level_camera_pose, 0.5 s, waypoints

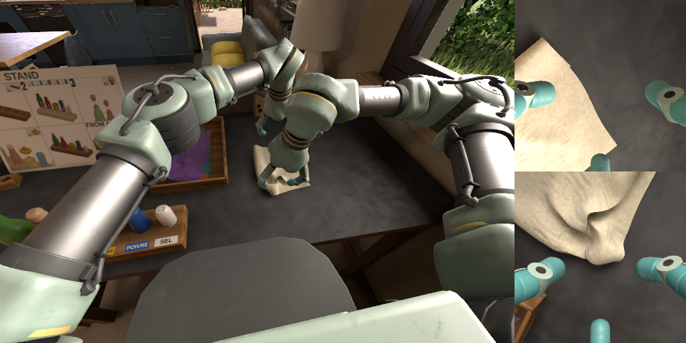R 52 385 327, -17 97 18, 14 21 -97, 65, tips 0 -40 147, 35 20 146, -35 20 146. L 65 373 534, 4 94 35, 8 -35 93, 81, tips 0 49 147, 42 -24 146, -42 -24 147. Base. Head -10 48. Camera 478, 0 75 66, 100 0 0
R513596332483597518514521403065t500500500i500500500m500500500 L516593384504594535508465593081t500500500i500500500m500500500 B500500500 E500500

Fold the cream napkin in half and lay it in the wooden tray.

R513598332484597520517522404062t500501500i499499500m501499500 L516593384504594535508465593082
